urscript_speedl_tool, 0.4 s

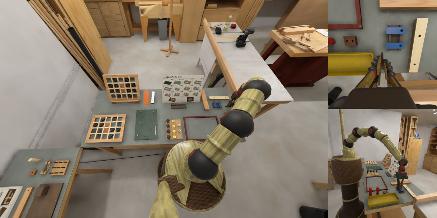R 662 953 586, 1 100 1, -6 -1 100, 8. Base. Camera 1892, 0 87 50, 100 0 0

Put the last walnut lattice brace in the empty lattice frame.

speedl(in_tool([0.215, -0.022, -0.111, 0.00, -0.01, 0.15]), a=5)
rq_move(255)
set_base([0.000, 0.000, 0.000])
